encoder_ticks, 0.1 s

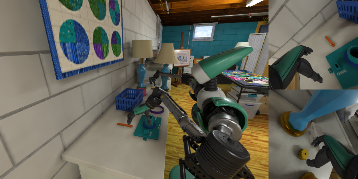R joints 112 78 -102 62 54 -60 32, 515 -745 67, -11 -31 -94, 72 -68 14, 57, tips 15 11 125, 23 82 126, 7 83 125, -10 40 67, -22 39 60. L joints 129 74 -100 133 75 -79 62, 449 214 131, 1 0 -100, -100 -2 -1, 96, tips 15 11 123, 21 -105 124, 4 -105 125, -13 -106 122, -28 -103 103. Torso joints 208. Base. Camera 303 800 548, 28 -90 -34, -96 -29 -1
3317,2938,889,2750,2666,1370,2415,57,15,11,125,23,82,126,7,83,125,-10,40,67,-22,39,60,3514,2886,911,3563,2907,1146,2751,96,15,11,123,21,-105,124,4,-105,125,-13,-106,122,-28,-103,103,208,0,0,2048

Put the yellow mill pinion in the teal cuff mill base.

3310,2940,887,2754,2665,1376,2423,56,15,11,125,23,83,126,6,83,125,-11,40,66,-21,40,60,3514,2886,911,3563,2907,1146,2751,96,15,10,123,21,-105,124,4,-106,125,-12,-106,122,-28,-104,103,208,0,0,2048
